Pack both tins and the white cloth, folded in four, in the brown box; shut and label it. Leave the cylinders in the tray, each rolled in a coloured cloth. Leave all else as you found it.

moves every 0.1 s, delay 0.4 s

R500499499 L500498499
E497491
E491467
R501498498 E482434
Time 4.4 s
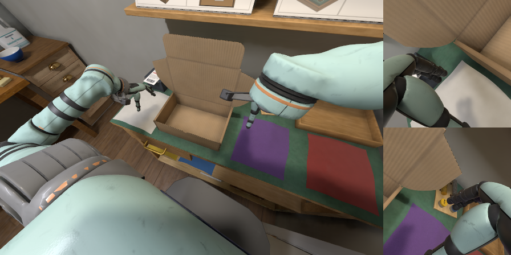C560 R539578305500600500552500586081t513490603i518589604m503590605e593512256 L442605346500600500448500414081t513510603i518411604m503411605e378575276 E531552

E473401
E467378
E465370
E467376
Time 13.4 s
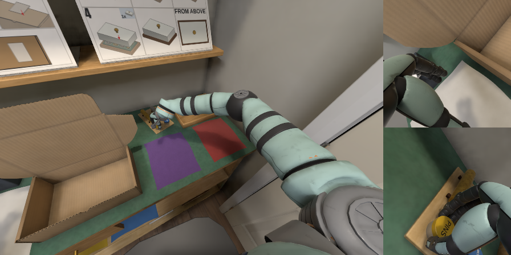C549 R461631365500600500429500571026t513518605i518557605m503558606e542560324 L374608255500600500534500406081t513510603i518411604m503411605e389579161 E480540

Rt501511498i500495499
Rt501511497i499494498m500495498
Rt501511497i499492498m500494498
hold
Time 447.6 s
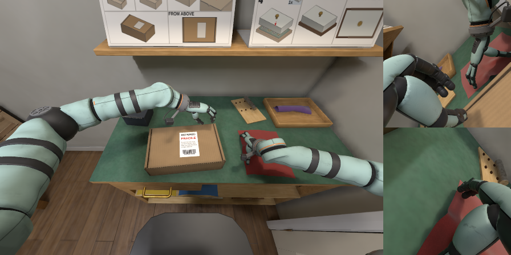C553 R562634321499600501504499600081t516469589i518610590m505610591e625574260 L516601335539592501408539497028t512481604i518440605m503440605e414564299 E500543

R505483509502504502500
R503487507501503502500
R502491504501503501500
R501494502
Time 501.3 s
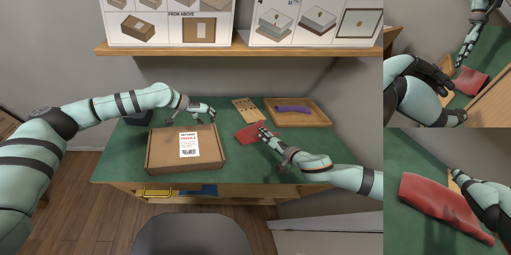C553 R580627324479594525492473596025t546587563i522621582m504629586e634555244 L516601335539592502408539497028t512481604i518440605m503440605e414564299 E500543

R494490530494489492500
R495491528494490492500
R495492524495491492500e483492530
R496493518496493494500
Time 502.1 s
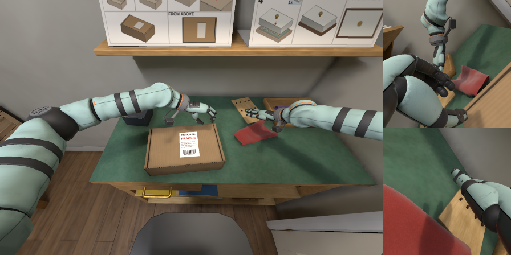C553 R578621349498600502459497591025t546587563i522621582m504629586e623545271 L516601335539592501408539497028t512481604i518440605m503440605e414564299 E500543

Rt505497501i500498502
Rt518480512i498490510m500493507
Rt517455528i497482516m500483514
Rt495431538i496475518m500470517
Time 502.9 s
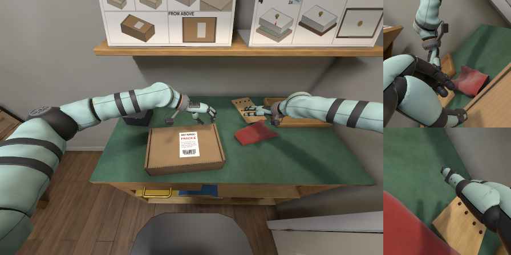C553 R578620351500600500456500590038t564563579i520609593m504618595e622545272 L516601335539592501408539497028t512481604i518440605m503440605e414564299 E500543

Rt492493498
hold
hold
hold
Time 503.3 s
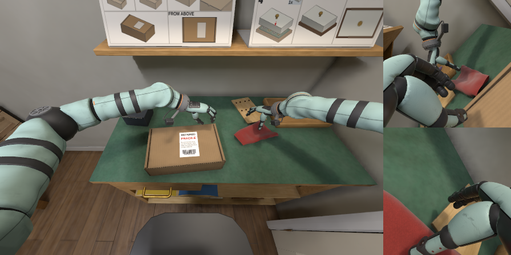C553 R578620351500600500456500590081t519495605i518590604m504591605e622545272 L516600335539592502408539497028t512481604i518440605m503440605e414564299 E500543

R499500499t500501500i500496501m500499500
R499501499t500507502i500491503m500497501
R499503499t500502500i500494501m500497500
R499504499t500506501i500491500m500492500
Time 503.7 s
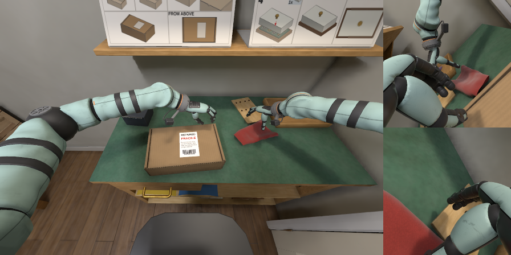C553 R578620351500600500456500590081t513489603i518589604m504590605e622545272 L516600335539592502408539497028t512481604i518440605m503440605e414564299 E500543

R500505500t500509500i500492499m500489500
R500505500500499500500t500513500m500488500
R499505499t500512500i500493499m500488500
R499506499t500511500i500490500m500488500
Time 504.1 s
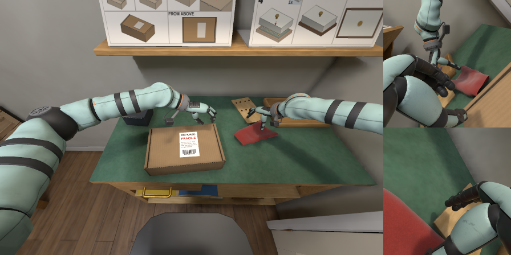C553 R578622351500600500456500590077t513494604i518581607m504586605e621546273 L516600335539592502408539497028t512481604i518440605m503440605e414564299 E500543

R499507500t500504500i500497500m500499500
R499507500t501515498i500491499m500496499
R499508499t500503500i500497500m499496500
R499508498t500503500i500496500
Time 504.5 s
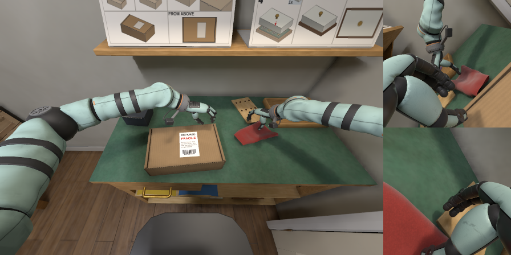C553 R578625352499600500455500589051t513507605i518571605m504571605e621548274 L516600335539592502408539497028t512481604i518440605m503440605e414564299 E500543

R499508498m500496500
R499507499t500504500i500496500m500500499
R499505499t499500500i500499500m500499500
R499503499t500504500i500497500m500498500
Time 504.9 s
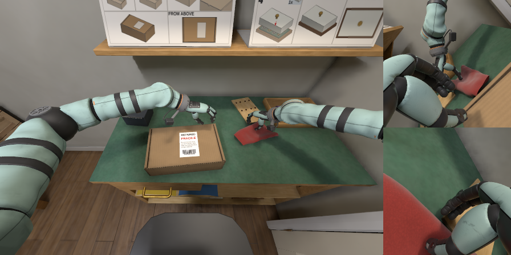C553 R578629352499600500455500589038t513515604i518565605m503566605e620550274 L516600335539592502408539497028t512481604i518440605m503440605e414564299 E500543

Rt500498500i500501500m500499501
hold
Rt500498500i500502500
hold
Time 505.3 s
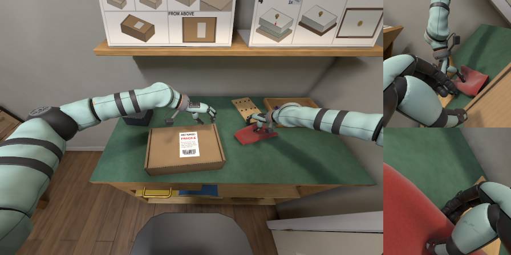C553 R578632352500600500455500589036t513516604i518563605m503565605e620552275 L516600335539592502408539497028t512481604i518440605m503440605e414564299 E500543

hold
Rt500503500i500497500m500497500
Rt500505500i500495500m500495500
Rm500494500
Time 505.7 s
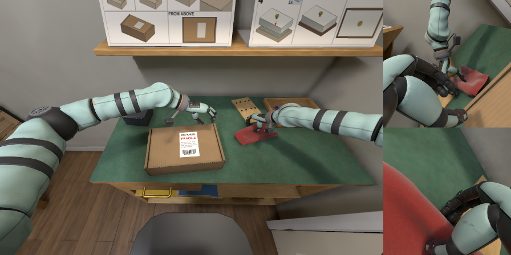C553 R578633352500600500455500589037t513514604i518564605m503564605e620552275 L516600335539592502408539497028t512481604i518440605m503440605e414564299 E500543

Rt500505500i500495500m500494500
Rt500504500i500495500m500494500
Rt500504500i500495500m500494500
Rt500505500i500495500m500494500
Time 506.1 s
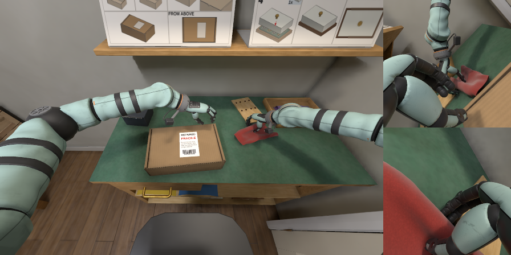C553 R578633352500600500455500589030t513517604i518560605m503560606e620552275 L516600335539592502408539497028t512481604i518440605m503440605e414564299 E500543

Rt500506500i500495500m500493499
Rt500502500i500494500m500493499
Ri500494500m500497499
Ri500493500
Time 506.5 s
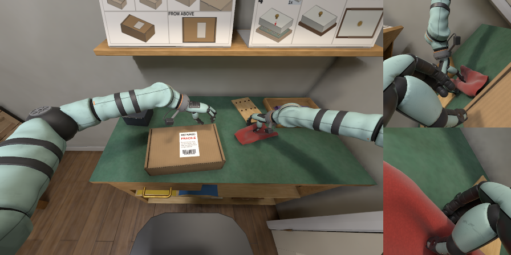C553 R578633352500600500455500589025t513518605i518555605m503556606e620552275 L516600335539592502408539497028t512481604i518440605m503440605e414564299 E500543

Ri500492499
Rt500507499i500494499m500497499
Rt501516497i499490496m500494498
Rt502525493i499484493m501491496
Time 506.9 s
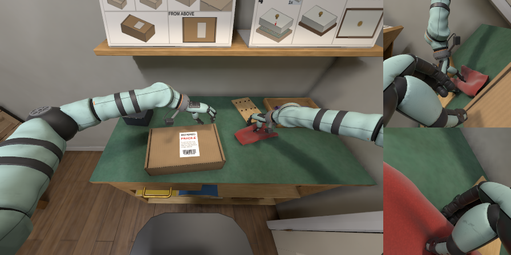C553 R578632352500600500455500589025t512516605i518553607m503554606e620552275 L516601335539592502408539497028t512481604i518440605m503440605e414564299 E500543

Rt503531490i498480491m501489495
hold
hold
hold
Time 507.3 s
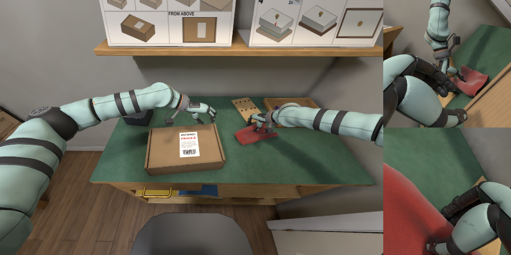C553 R578632352500600500455500589023t512516605i518551606m503553606e620552275 L516600335539592502408539497028t512481604i518440605m503440605e414564299 E500543

Rm500491496
hold
hold
hold
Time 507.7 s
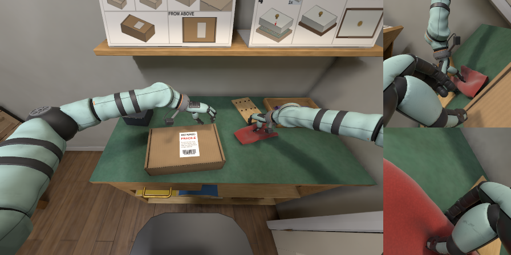C553 R578632352500600500455500589021t513518605i513551606m504551605e620552275 L516600335539592502408539497028t512481604i518440605m503440605e414564299 E500543

hold
R499497499
R499494498
R499491498
R500489498501501500500
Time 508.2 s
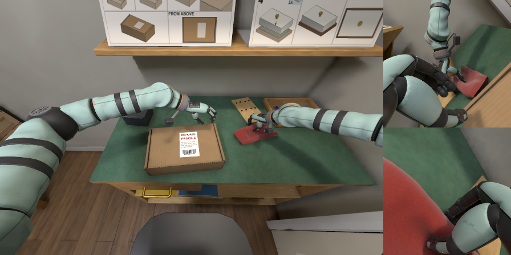C553 R578632352500600500455500589021t513518605i513552606m503551605e620552275 L516600335539592502408539497028t512481604i518440605m503440605e414564299 E500543

R501488497500502500500
R501487497500503500500
R501488497500503500500
R501489496500503500500
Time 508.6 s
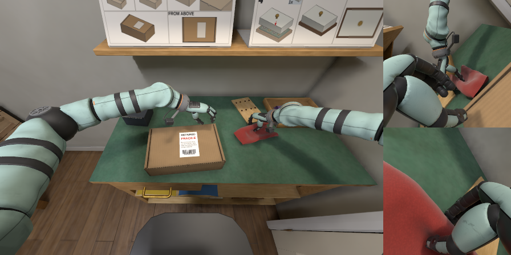C553 R578630352499600500456500590021t514518605i513552606m503551605e620550274 L516600334539592501408539497028t512481604i518440605m503440605e414564299 E500543

R501490496500504500500
R502490497500504500500
R501492497
R500494497500501499500
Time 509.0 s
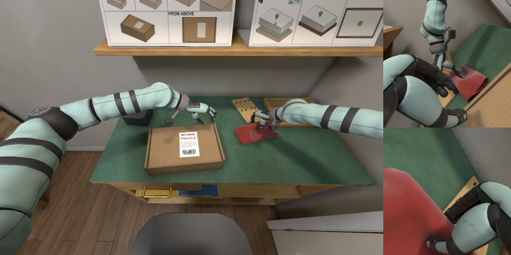C553 R579626351499600500460500592021t514518605i513552606m503551605e622548272 L516600335539592502408539497028t512481604i518440605m503440605e414564299 E500543

hold
R499497499
hold
hold
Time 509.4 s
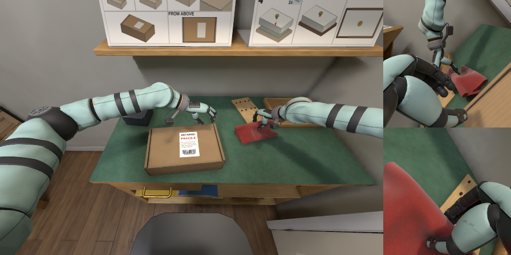C553 R580623350500600500463500593021t514518605i513552606m503551605e623546271 L516600335539592502408539497028t512481604i518440605m503440605e414564299 E500543

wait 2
R500494498500502500500
R502490497500504500500
R503486496501505500500
R503484495501506500500
R504483495500507500500
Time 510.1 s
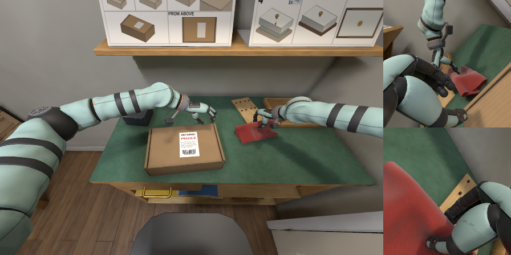C553 R580623350500600500464500593021t514518605i513552606m503551605e623546270 L516600334539592501408539497028t512481604i518440605m503440605e414564299 E500543

R504483496500507500500
R504483496501507500500
R504483496501507500500
R503483496500507500500
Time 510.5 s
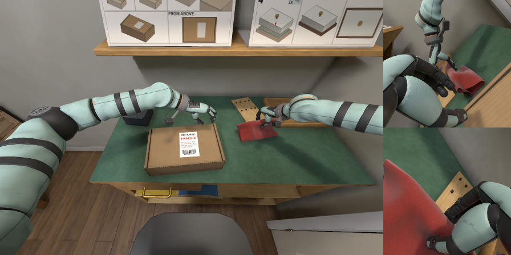C553 R582617348500600501472499596021t514518605i513552606m503551605e624543267 L516600335539592502408539497028t512481604i518440605m503440605e414564299 E500543

R503483496500507500500
R503482496501507500500
R503482496501507500500
R503483496501507500500e500491496
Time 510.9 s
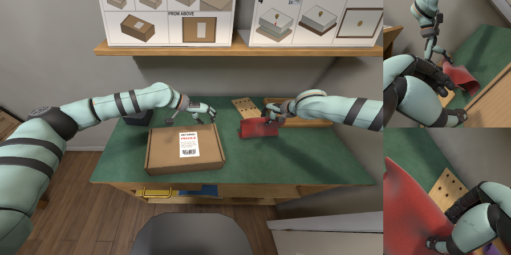C553 R585610347499600502483498598021t514518605i513552606m503551605e626540264 L516601335539592501408539497028t512481604i518440605m503440605e414564299 E500543

R503485496500506500500
R502488497500504500500
R501491498500503500500
hold
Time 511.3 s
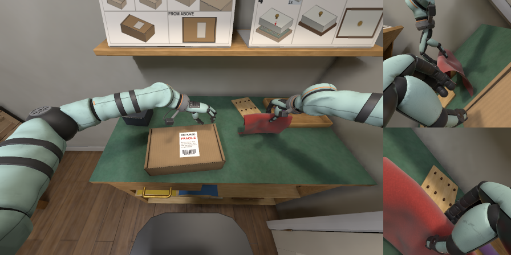C553 R586604346499600503494497600021t514518605i513552606m503551605e627536261 L516600335539592501408539497028t512481604i518440605m503440605e414564299 E500543

R499497499
hold
hold
hold
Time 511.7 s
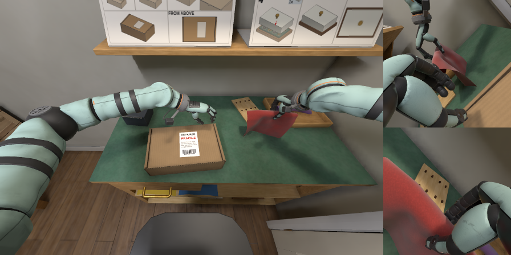C553 R588600345499600503500497600021t514518605i513552606m503551605e627534260 L516600334539592502408539497028t512481604i518440605m503440605e414564299 E500543

hold
hold
hold
hold
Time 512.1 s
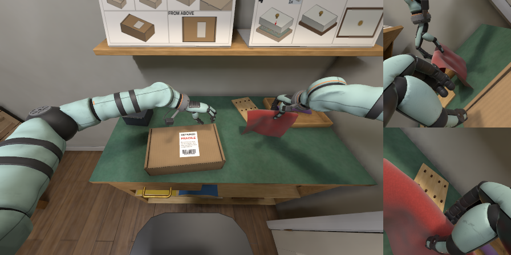C553 R587599345499600503500497600021t514518605i513552606m503551605e627534260 L516600334539592501408539497028t512481604i518440605m503440605e414564299 E500543

hold
hold
hold
hold
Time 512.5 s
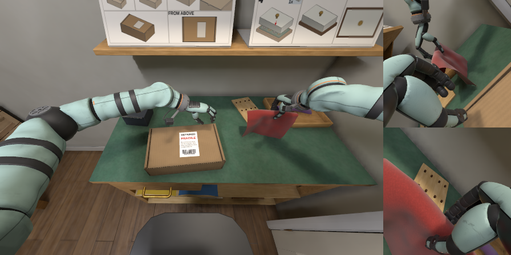C553 R587600345499600503500497600021t514518605i513552606m503551605e627534260 L516600334539592502408539497028t512481604i518440605m503440605e414564299 E500543

hold
hold
hold
hold
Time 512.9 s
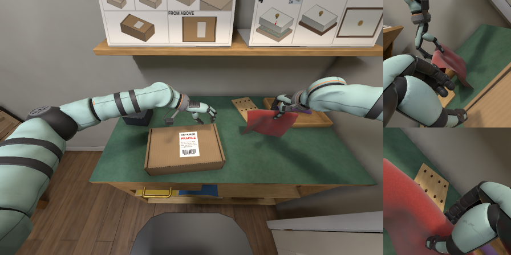C553 R587600345499600503500497600021t514518605i513552606m503551605e627534260 L516600334539592502408539497028t512481604i518440605m503440605e414564299 E500543

hold
hold
hold
hold
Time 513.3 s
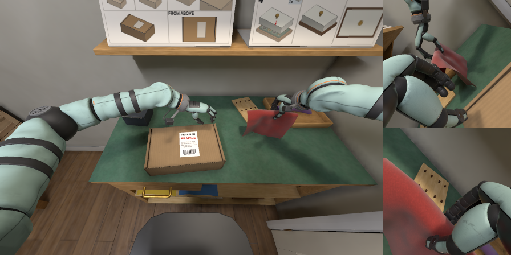C553 R587600345499600503500497600021t514518605i513552606m503551605e627534260 L516600334539592502408539497028t512481604i518440605m503440605e414564299 E500543

hold
hold
hold
hold
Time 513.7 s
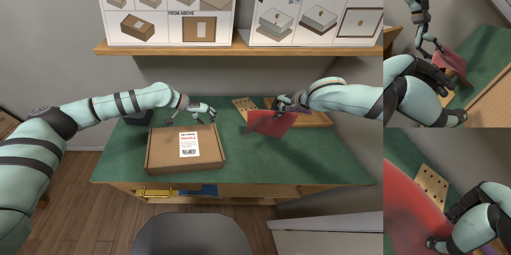C553 R587600345499600503500497600021t514518605i513552606m503551605e627534260 L516600334539592502408539497028t512481604i518440605m503440605e414564299 E500543

hold
hold
hold
hold
